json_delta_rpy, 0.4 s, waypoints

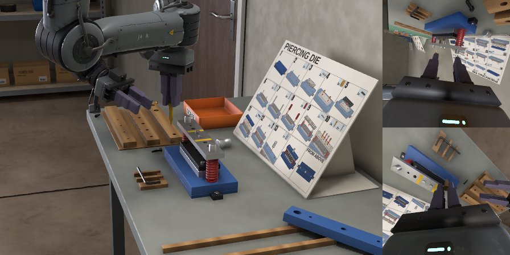R 285 35 181, 0 0 -100, -72 69 0, 12. L 239 155 133, 56 -76 -33, 80 60 -1, 38. Base. Camera -58 -1219 605, 28 89 -35, 96 -29 1

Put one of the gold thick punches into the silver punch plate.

{"right": {"position": {"x": 55.7, "y": 8.3, "z": -10.3}, "rotation": {"roll": -0.1, "pitch": 0.1, "yaw": 18.1}, "grip": 0.00}, "left": {"position": {"x": 38.2, "y": 135.8, "z": -27.0}, "rotation": {"roll": 20.6, "pitch": 14.6, "yaw": 13.0}}, "base": {"forward": -0.1, "left": -0.1, "turn_left": 0.0}}
